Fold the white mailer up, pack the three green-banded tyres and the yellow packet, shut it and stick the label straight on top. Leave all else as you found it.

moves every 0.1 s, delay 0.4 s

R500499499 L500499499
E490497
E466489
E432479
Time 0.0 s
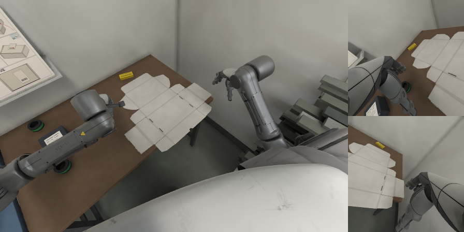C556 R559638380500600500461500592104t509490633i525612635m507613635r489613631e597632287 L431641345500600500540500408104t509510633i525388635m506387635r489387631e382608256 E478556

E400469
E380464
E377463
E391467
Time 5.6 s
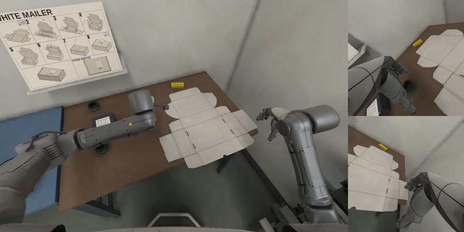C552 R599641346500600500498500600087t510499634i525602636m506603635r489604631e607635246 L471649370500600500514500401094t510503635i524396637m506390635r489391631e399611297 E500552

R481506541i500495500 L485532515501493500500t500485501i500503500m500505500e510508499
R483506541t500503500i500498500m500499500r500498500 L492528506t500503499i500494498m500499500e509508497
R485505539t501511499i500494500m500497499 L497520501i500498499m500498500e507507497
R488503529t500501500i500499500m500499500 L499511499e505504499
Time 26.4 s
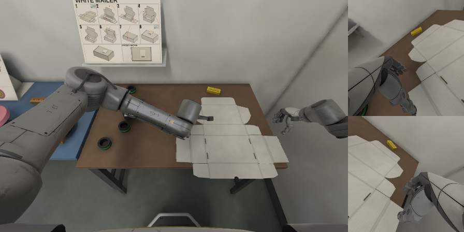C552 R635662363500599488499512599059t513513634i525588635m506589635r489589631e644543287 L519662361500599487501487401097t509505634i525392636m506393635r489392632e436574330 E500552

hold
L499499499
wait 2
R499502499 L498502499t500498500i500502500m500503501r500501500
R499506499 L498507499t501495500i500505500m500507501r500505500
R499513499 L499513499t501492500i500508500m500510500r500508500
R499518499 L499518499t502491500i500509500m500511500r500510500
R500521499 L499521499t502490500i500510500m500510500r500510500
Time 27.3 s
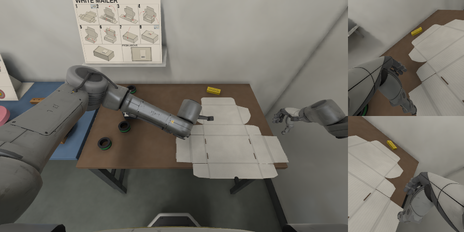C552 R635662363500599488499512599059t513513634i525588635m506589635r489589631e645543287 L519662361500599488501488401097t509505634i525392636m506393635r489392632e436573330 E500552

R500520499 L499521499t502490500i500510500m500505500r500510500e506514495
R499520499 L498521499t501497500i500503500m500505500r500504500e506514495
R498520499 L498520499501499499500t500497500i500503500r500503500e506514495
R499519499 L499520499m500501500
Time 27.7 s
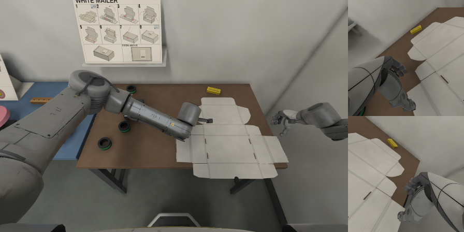C552 R635667363500599488499512599059t513513634i525588635m506589635r489589631e645548287 L519667361500599487501487401078t511497634i525401636m506403635r489401632e437577329 E500552

R499517499 L499518499t500489499i500507499m500502499
R499516499 L499516499t500499500i500501500m501500500
R499514499 L499515499t500501500
R499511499 L499512499i500498500m500499500
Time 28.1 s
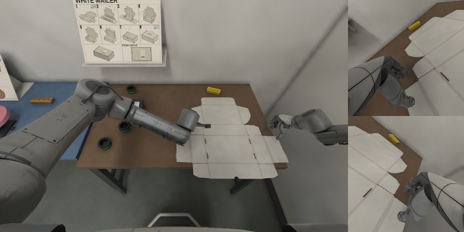C552 R635677363500599487499513599059t513513634i525588635m506589635r489589631e644558287 L518677361500599488502488401063t512489634i525409636m506411636r489409632e439583327 E500552

R499508499 L499509499
R499507498 L499507498
R498505499 L499505499
R499504499 L499504499
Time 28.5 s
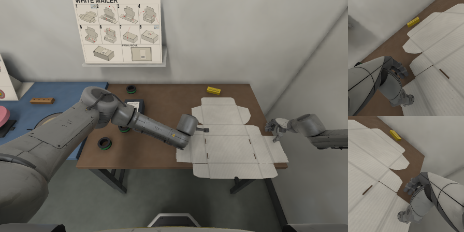C552 R635684363500599487499513599059t513513634i525588635m506589635r489589631e643565287 L518684361500599488502488401058t513486634i525412636m507411636r489410632e441589325 E500552

R499503499 L499504499
R499502499
hold
hold
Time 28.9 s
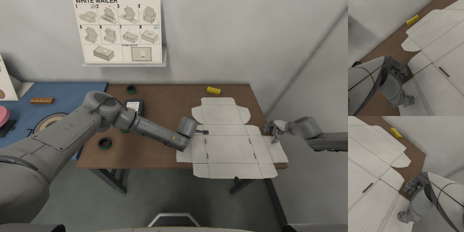C552 R635688363500599488499512599059t513513634i525588635m506589635r489589631e642569286 L518688361501599488502488401059t512487634i525411635m506411635r489410632e442591324 E500552

hold
R499500499 L499501499e504499501
R499501499 L499503499
R499501499
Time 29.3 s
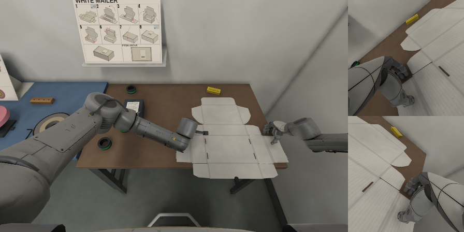C552 R635689363500599488499512599059t513513634i525588635m506589635r489589631e642571286 L518689361501599488502488401059t512487634i525411635m506411635r489410632e442592323 E500552

hold
hold
R499501499 L499502499
R499502499 L499503499
R499502498
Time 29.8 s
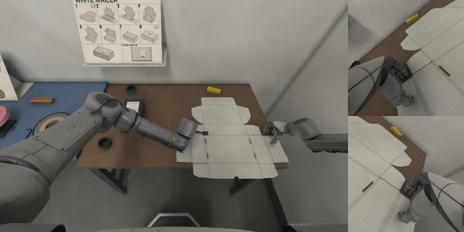C552 R635690363500599488499512599059t513513634i525588635m506589635r489589631e642571286 L518690361501599488502488401059t512487634i525412635m506411635r489410632e442592324 E500552

Ri501501500
Li500498501
Lm500500501
L500503497
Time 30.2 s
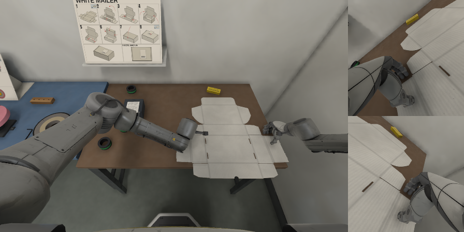C552 R635690364500599488499512599059t513513634i524588635m506589635r489589631e642572287 L519690362501599489502489401059t512487634i525412635m506411635r489410632e443592324 E500552

R496501495i501502501 L502502494i501497500
R491499491 L502501490
R481499490 L492500489
R472499492i500499500 L478500491
R466500493e492491517 L467500493i500501500e474495501
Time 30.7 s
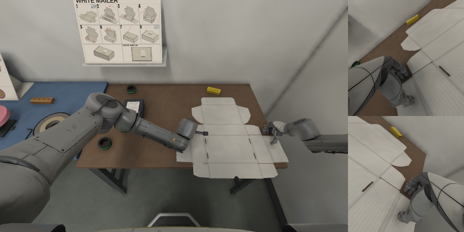C552 R635690364500599489499511599059t512513634i525588635m506589635r489589631e642572286 L519690362501599489502489401058t512487634i524413636m506411635r489410632e443592324 E500552

R464500494i500499500e490492519 L464500494e473493501
R464499494e490493518 L465501495i499501500m500499500e473494500
R465499494i501499500e490495518 L466501494i499501500
R466500494 L466501494i499501500
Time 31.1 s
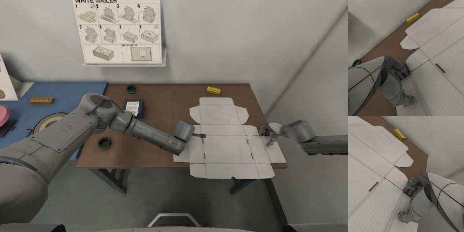C552 R626690360500599489499511599060t512513634i525590636m506589635r489589631e642569286 L513690358501599489502489401060t512487634i526409636m506412636r489410632e438592323 E500552

R466500495 L465501494i499501500m500499500
R466499495 L465501494i500501500
R466499495 L465501494e474493495
R465499495 L465501495e475492495
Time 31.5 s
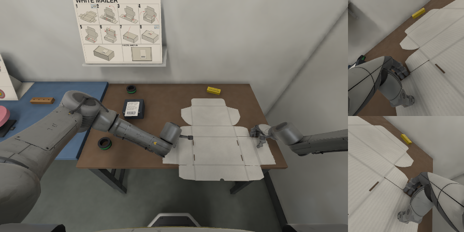C552 R613690358500599488499512599059t512513634i525589636m506589635r489589631e639566293 L500690356501599489502489401059t512487634i525411636m506411635r489410632e426590323 E500552

R466500495e486501518 L465501495e475493494
R466500495e485502517 L465501494e473494492
R466499495i500501500e485503516 L465501494e474494491
R465500494e485505516 L465501494e476493491
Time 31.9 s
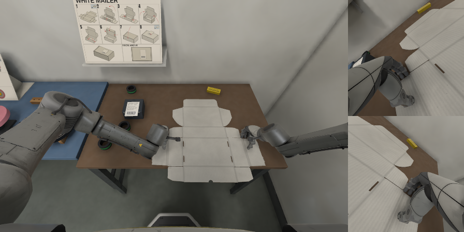C552 R599690356500599488499512599059t512513634i525588636m506589635r489589631e636566298 L486690354501599489502489401059t512487634i525412636m507411635r489410632e414589320 E500552

R465500495i500501500e487507512 L464501494
R466500495e489512508 L465501494
R465500494e488510509 L465501494
R466500494e484510512 L465501494i499500500
